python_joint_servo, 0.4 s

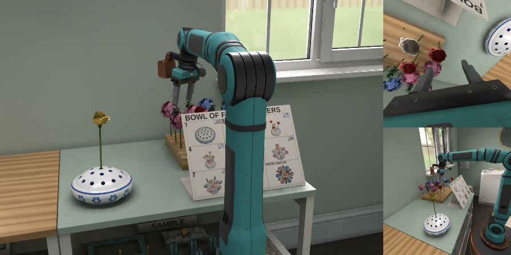R joints -13 -6 97 7 80 -38, 623 159 1050, 12 16 -98, -78 63 1, 68. Base. Camera -901 122 1423, 95 0 -30, 0 -100 -1
arm.servo_j([-0.235, -0.111, 1.687, 0.124, 1.395, -0.670])
arm.gripper.move(0.068)
base.move(0.000, 0.000, 0.000)

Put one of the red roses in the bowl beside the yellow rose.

arm.servo_j([-0.178, -0.085, 1.715, 0.150, 1.355, -0.821])
